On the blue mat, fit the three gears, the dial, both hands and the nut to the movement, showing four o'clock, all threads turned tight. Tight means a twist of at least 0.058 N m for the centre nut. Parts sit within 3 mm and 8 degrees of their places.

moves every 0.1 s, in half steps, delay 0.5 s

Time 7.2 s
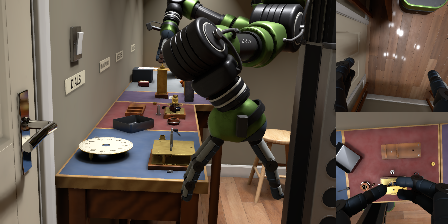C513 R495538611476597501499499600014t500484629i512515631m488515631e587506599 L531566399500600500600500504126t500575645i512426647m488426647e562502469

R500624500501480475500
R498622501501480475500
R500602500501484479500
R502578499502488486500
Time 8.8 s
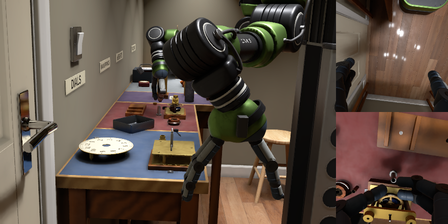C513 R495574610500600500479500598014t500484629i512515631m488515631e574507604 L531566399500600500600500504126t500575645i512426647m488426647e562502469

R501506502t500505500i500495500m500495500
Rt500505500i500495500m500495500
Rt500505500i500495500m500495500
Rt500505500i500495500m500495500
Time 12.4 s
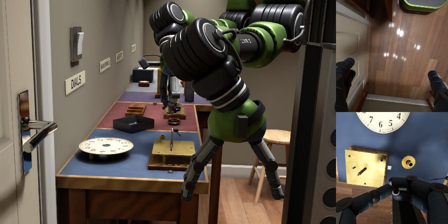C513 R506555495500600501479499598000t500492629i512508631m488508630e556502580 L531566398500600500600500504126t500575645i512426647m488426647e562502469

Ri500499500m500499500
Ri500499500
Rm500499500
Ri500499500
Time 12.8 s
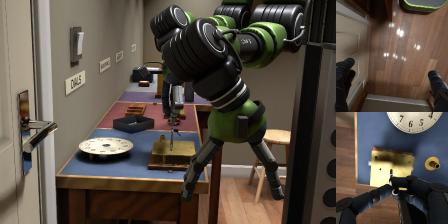C513 R507558485500600501479499598000t500493629i512507630m488507630e553499573 L531566398500600500600500504126t500575645i512426647m488426647e562502469

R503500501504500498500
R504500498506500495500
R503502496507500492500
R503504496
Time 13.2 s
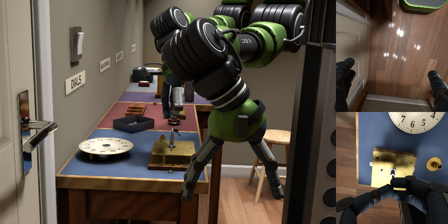C513 R507559485500600500479500598000t500494629i512506630m488506630e553499573 L531566399500600500600500504126t500575645i512426647m488426647e562502469

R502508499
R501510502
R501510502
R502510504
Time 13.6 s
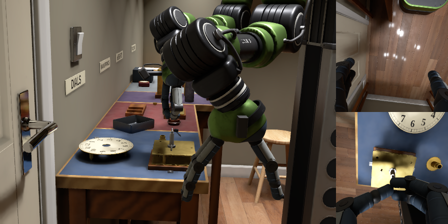C513 R507559484503600503479498598000t500494629i512505630m488506630e551498571 L531566398500600500600500504126t500575645i512426647m488426647e562502469

R504512503
R504512503
R501512502
R501512502
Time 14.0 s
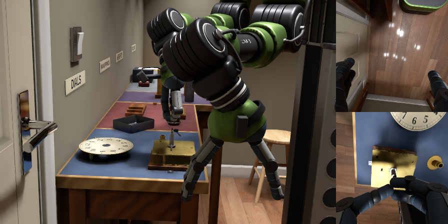C513 R507561484504600504479497598000t500494629i512505630m488506630e551497570 L531566398500600500600500504126t500575645i512426647m488426647e562502469

R501512502
R501512502
R503510501
R504510503
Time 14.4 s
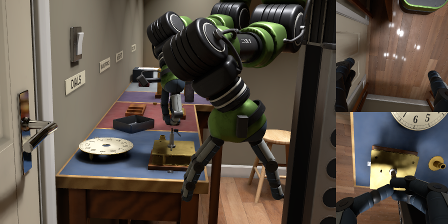C513 R507563484504600504479497598000t500494629i512505630m488506630e551497570 L531566398500600500600500504126t500575645i512426647m488426647e562502469

R504510503
R501512502
R501512502
R501512502
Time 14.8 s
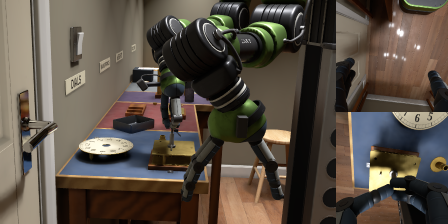C513 R507565484504600504479497598000t500494629i512505630m488506630e550497569 L531566398500600500600500504126t500575645i512426647m488426647e562502469

R504512503
R503510501
R503510501
R502514504
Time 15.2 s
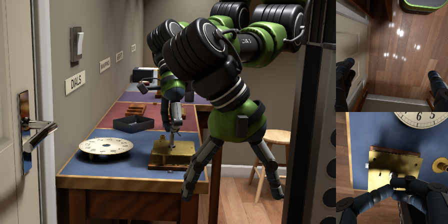C513 R507567484504600504479497598000t500494629i512505630m488506630e550497569 L531566398500600500600500504126t500575645i512426647m488426647e562502469

R502518504
R501498502
hold
hold
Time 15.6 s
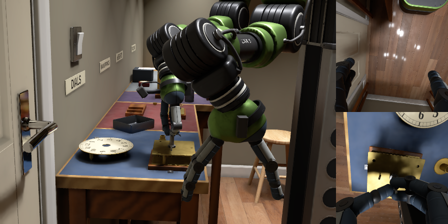C513 R507569484504600504479497598000t500494629i512505630m488505629e550496569 L531566399500600500600500504126t500575645i512426647m488426647e562502469

hold
hold
hold
hold
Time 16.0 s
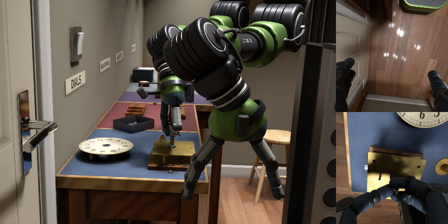C513 R507569484504600504479497598000t500494628i512505629m488505629e550496568 L531566399500600500600500504126t500575645i512426647m488426647e562502469

hold
hold
hold
hold
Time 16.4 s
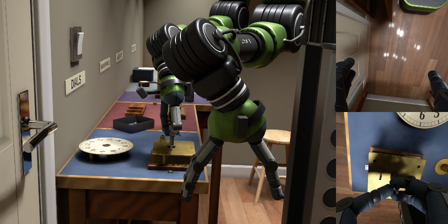C513 R507569484504600504479497598000t500494629i512505630m488505629e550496568 L531566398500600500600500504126t500575645i512426647m488426647e562502469

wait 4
R503500505 L490498536498514501500t500497500i500504500m500504500
R503494505t500498500i500502500m500503501 L476498571496530502500t500488500i500512500m500512500
R504472513t500493501i500507501m500508502 L457500614495548503500t500488500i500512500m500512500
R504446527t500490501i500511501m500511501 L444498638495556503500t500489500i500511500m500511500
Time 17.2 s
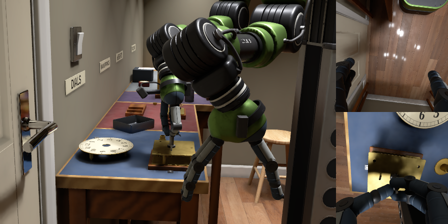C513 R507569484504600504479497598000t500494629i512505630m488505629e550496568 L531566398500600500600500504126t500575645i512426647m488426647e562502469

R507436565t500491501m500509501 L433500652495562503500t500489500i500511500m500511500
R514444609i500506500 L428500652496562502500t500489500i500511500m500511500
R518458640 L424502652500562500500t500489500i500511500m500511500
R519468655m500501500 L421502651503558496500t500489499i500511498m500511498
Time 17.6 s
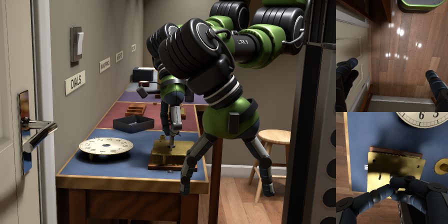C513 R507568484504600504479497598000t500492629i512507630m488507630e550497569 L527566408499600499599500489112t500565646i512436647m488436647e565504477

R518474658 L419504650503558496500t500489495i500511494m500511494
R517480660 L416504649502560499500t500489490i500512489m500512489
R519482660 L413506648501562502500t500487485i500513486m500513486
R519484660 L413506648501562502500t500489488i500510489m500510489
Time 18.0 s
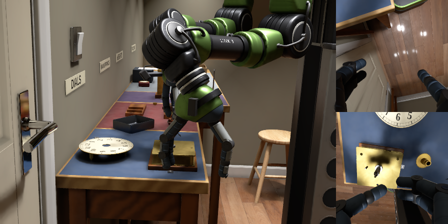C513 R509558503504600503479498598016t500483630i512516631m488516631e557503582 L512567438498600496586500449083t500551646i512451647m488451647e573507490

R519486660 L411506647501564502500t500494498i500503499m500503499
R519488660 L410506645501564502500t500499497i500500498m500500498
R517490656 L407508644502564504500t500497499i500505498m500505498
R517492647 L406510642502562504500t500489494i500511494m500511494
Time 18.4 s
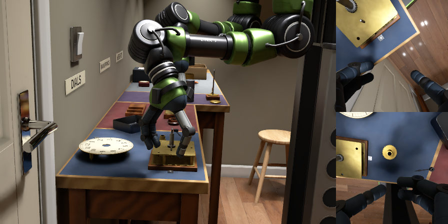C513 R511554531504600503479498598016t500483630i512516631m488516631e570507600 L497568463499600497562498422051t500535634i512468634m488468634e573507492

R515496624 L403512641502562504500t500499499i500502499m500502499
R513498596 L400512639502562504500i500497501m500497501
R508500558 L399516632502562504500
R504500527 L399520623501560502500
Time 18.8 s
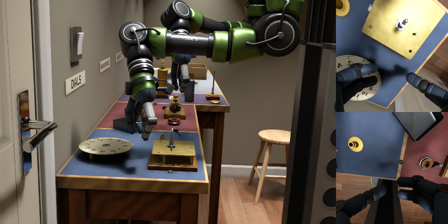C513 R514552559504600503479498598016t500483630i512516631m488516631e585506609 L482569489497600497528498404041t500530630i512472631m488472631e565506495

L412526595501550502500
L431528564501536502500
L459520531502522504500
L481508511
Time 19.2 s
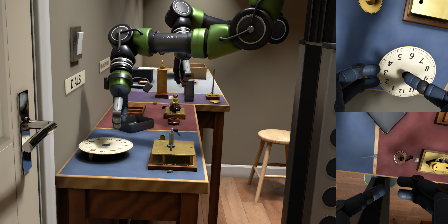C513 R516551574504600503479498598016t500483630i512516631m488516631e594505608 L466572510495600498495498400040t500529629i512472630m488472630e551502502

hold
hold
hold
hold
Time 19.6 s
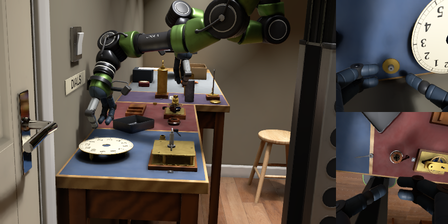C513 R515552575504600504479497598016t500483630i512516631m488516631e594505608 L453577524495600499470498405042t500530629i512471631m488471631e539496509

hold
hold
R499498498
hold
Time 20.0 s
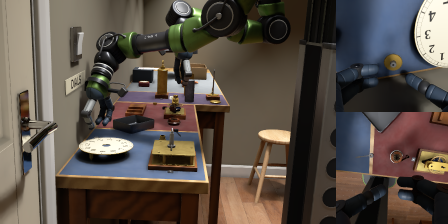C513 R516551575504600504479497598016t500483630i512516631m488516631e594505608 L453577524493600500469498405042t500530629i512471631m488471631e538496510

hold
R502500499
hold
hold
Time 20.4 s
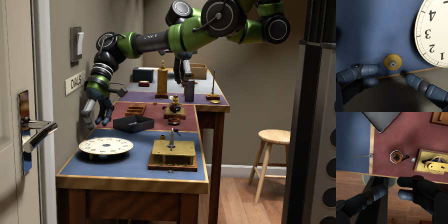C513 R515552575504600504479497598016t500483630i512516631m488516631e594505608 L452577524493600500469498405042t500530629i512471631m488471631e538496509

L503514496
L505530496499500498500
L504542494
L503544496
L501538497
L502530499t500496500i500504500m500504500
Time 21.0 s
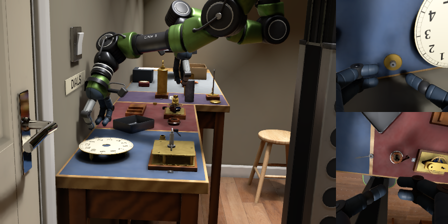C513 R515552575504600504479497598016t500483630i512516631m488516631e594505608 L452577524493600500469498405042t500530629i512471631m488471631e538496510

L502516499t500495500i500505500m500505500
Lt500495500i500505500m500505500
Lt500495500i500505500m500505500
Lt500495500i500505500m500505500
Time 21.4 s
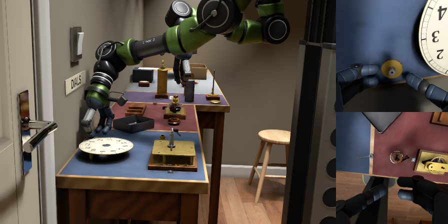C513 R515552575504600504479497598016t500483630i512516631m488516631e594505608 L453586523494600500469498405042t500530629i512471631m488471631e535494511

Lt500495500i500505500m500505500
L502500499t500495500i500501500m500501500
Lt500498501
Lt500498499i500502499m500503499
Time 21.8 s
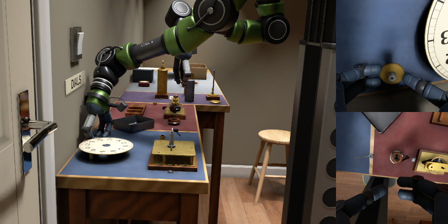C513 R515552575504600504479497598016t500483630i512516631m488516631e594505608 L453587523494600500469498405029t500524629i512477631m488477631e533493511

Lt500497498i500504498m500504498
hold
Lm500505498
hold
hold
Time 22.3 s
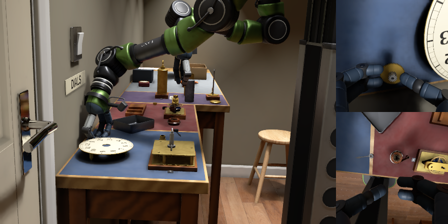C513 R515552575504600504479497598016t500483630i512516631m488516631e593505608 L453587523494600500469498405026t500521630i512478631m488478631e533493511

L504474498502502499500
L508446494502508499500
L523412483500516500500
L542394467500524500500
L565388447500530500500
L585394428500534500500
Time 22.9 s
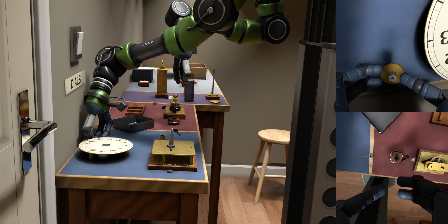C513 R515552575504600504479497598016t500483630i512516631m488516631e593505608 L453586523494600500469498405026t500521629i512479631m488479631e534494511

L604410411500534500500
L613426402500534500500
L619446397500536500500
L625464394498536501500
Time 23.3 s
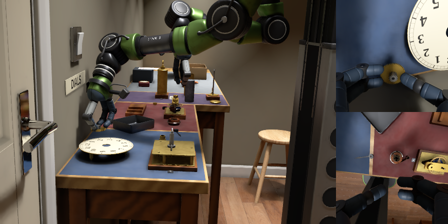C513 R515552575504600504479497598016t500483630i512516631m488516631e594505608 L458570518495600501457499410026t500522629i512479631m488479631e549501504

L626488393497536499500
L625512396497534499500
L613544406500534500500
L594574422500532500500
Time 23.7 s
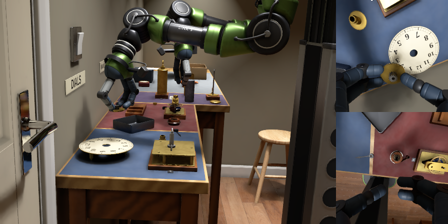C513 R515552575504600504479497598016t500483630i512516631m488516631e593505608 L477556502495600503439499421026t500522629i512479631m488479631e574507494

L564586447500526500500
L535582472498520501500
L513556489
hold
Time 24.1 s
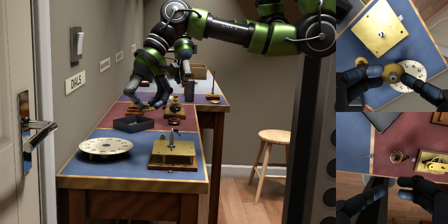C513 R515551574504600504479497598016t500483630i512516631m488516631e593505608 L498557484496600503424499435026t500522629i512479631m488479631e600504493

hold
hold
hold
hold
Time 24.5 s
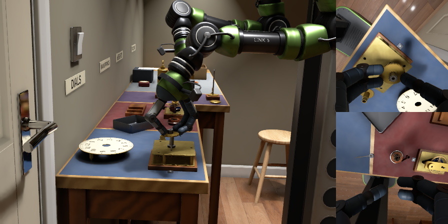C513 R515551575504600504479497598016t500483630i512516631m488516631e593505608 L507570477496600504416499446026t500522629i512479631m488479631e608502498

hold
hold
L503498501
hold
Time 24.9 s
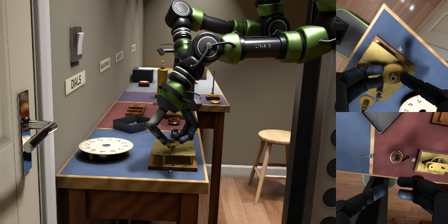C513 R515551574504600504479497598016t500483630i512516631m488516631e593505608 L507572477496600504415498447026t500522629i512479631m488479631e608502498

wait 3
L502500504498500501500
L502500508495502503500
L501500511494502505500
L502504508
L503508505
L503512501
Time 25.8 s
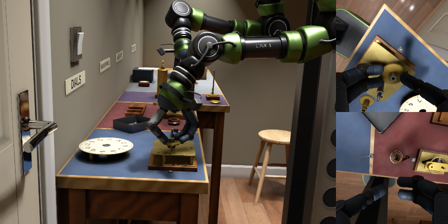C513 R515551574504600504479497598016t500483630i512516631m488516631e593505608 L507572477496600503416498447026t500522629i512479631m488479631e608502498

L501512502
L500510500
L500510500
L502510499
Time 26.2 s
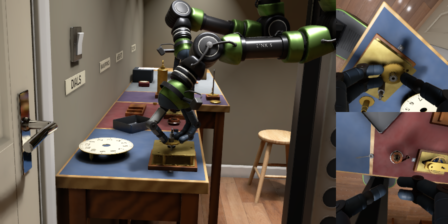C513 R515551574504600504479497598016t500483630i512516631m488516631e593505608 L507572478494600501415495447026t500522629i512479631m488479631e609501497

L503512501
L501512502
L500510500
hold
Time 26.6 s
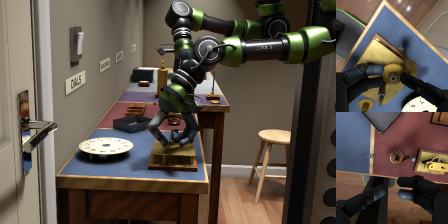C513 R515551574504600504479497598016t500483630i512516631m488516631e593505608 L507574478493600501415495447026t500522629i512479631m488479631e609502497

hold
hold
hold
Li500502500m500503499
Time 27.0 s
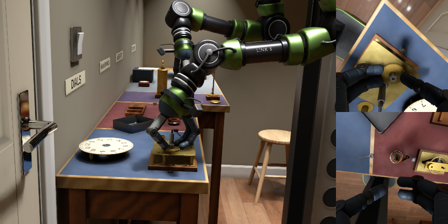C513 R515551574504600504479497598016t500483630i512516631m488516631e593505608 L507577478493600501415495447026t500522629i512479631m488479631e609502497

Lt500499499i500501500m500501500
Lt500501500i500499500m500499500
Lt500502500i500498500m500498500
Lt500504500i500496500m500496500
Lt500505500i500495500m500495500
Lt500505500i500493500m500494500
Lt500504500i500493500m500496500
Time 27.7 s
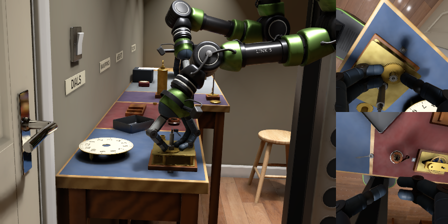C513 R515551575504600504479497598016t500483630i512516631m488516631e593505608 L507577478493600501415495447026t500522629i512479631m488479631e609502497

Li500494501
hold
L503496501500498500500t500497500i500501501m500504500
L502468504499490498500t500495500i500504501m500505500
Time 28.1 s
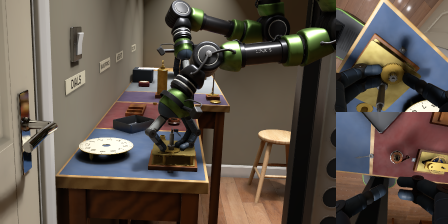C513 R515551575504600504479497598016t500483630i512516631m488516631e593505608 L507577478494600501415495447037t500528629i512474630m488473631e608502497

L500434509499478498500t500495500m500505500
L494406538501454497500t500495500i500505500m500504500
L490400576500432496500t500497500i500505500
L481430618500414496500t500498499i500502499m500502499
L476476644502408495500t500496499i500503499m500504499
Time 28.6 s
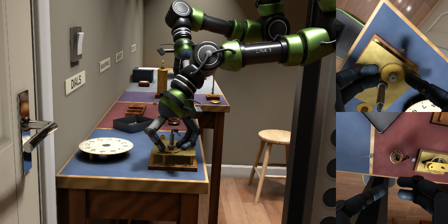C513 R515552574504600504479497598016t500483630i512516631m488516631e593505608 L507576478494600500416495446036t500527629i512472631m488475631e609502496

L475528652502408495500t500500501i500502500m500501500
L478560644504412494500t500501501
L484574610503426496500
L492574571503442496500m500499500
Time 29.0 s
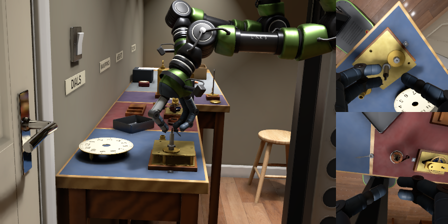C513 R516551574504600504479497598016t500483630i512516631m488516631e593505608 L506562486496600499434497425028t500522629i512477631m488478631e603504489

L498552534503466496500
L502526513504484498500
hold
hold
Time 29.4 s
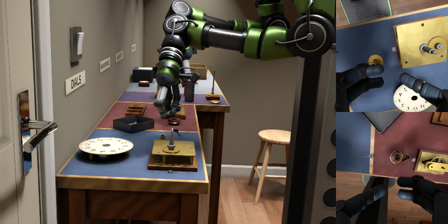C513 R515552574504600504479497598016t500483630i512516631m488516631e593505608 L501566511499600499483499402025t500522630i512479631m488480630e580507492

L502500499500500500500
L502502499
L502512499
L502528499
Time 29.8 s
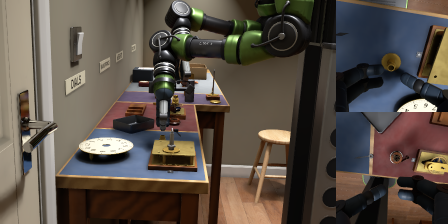C513 R515551575504600504479497598016t500483630i512516631m488516631e593505608 L501575518500600500503500400026t500522630i512479631m488479630e575507495

L502538499
L502542499
L502538499
L503530501t500496500i500503500m500503500
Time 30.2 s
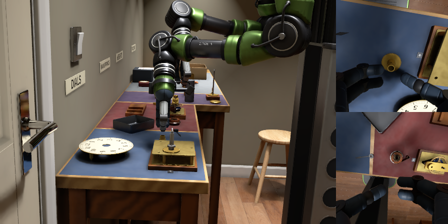C513 R515552575504600504479497598016t500483630i512516631m488516631e593505608 L500575518500600500503500400026t500522630i512479631m488479630e575507495

L503518501t500495500i500505500m500505500
Lt500495500i500505500
Lt500495500i500505500m500505500
Lt500495500i500505500m500505500
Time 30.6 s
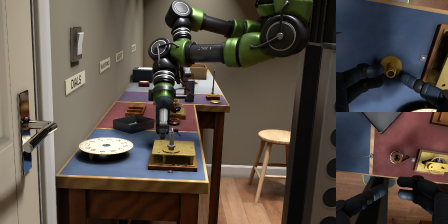C513 R515552575504600504479497598016t500483630i512516631m488516631e593505608 L501583518500600500503500400026t500522630i512479631m488479630e574507496

Lt500495500i500505500m500505500
Lt500500499i500502500m500502500
Lt500498498i500501499m500501499
L502500499t500497497i500501498
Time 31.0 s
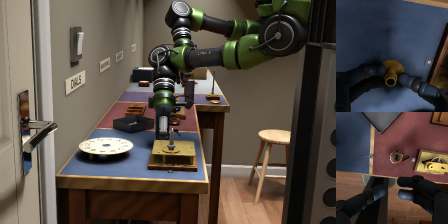C513 R515552575504600504479497598016t500483630i512516631m488516631e593505608 L501585518500600500503500400015t500517630i512484631m488484630e573507496

Lt500496498i500502499m500502499
hold
Lt500497499
Li500502499
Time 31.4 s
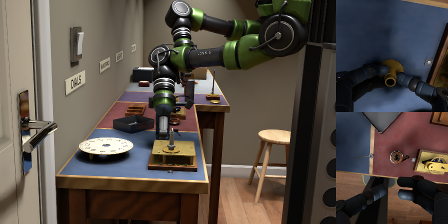C513 R515552575504600504479497598016t500483630i512516631m488516631e593505608 L501585518500600500503500400012t500515630i512487631m488486631e573507496

hold
L502498499501498502500
L504482498503484507500
L505462496509464514500
L507450488517440523500
L510448480525422530500
L511452472531410532500
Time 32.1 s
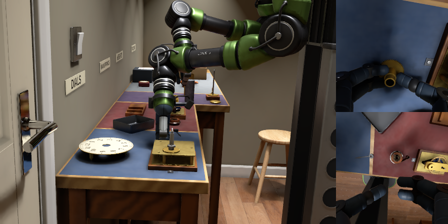C513 R515552575504600504479497598016t500483630i512516631m488516631e593505608 L501585518500600500503500400011t500514629i512487631m488486631e573507496

L510456471532406529500
L510460469531404523500
L510464469530402517500
L510466469531400510500
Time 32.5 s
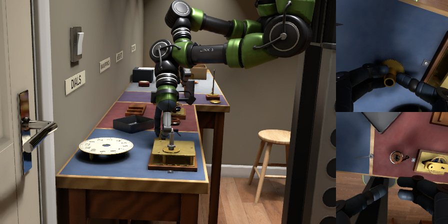C513 R515552575504600504479497598016t500483630i512516631m488516631e593505608 L501578516487599507533511406010t500514629i512487631m488486631e580507493

L510470469530398503500
L508472470530398499500
L507472468529400495500
L509472467531400494500
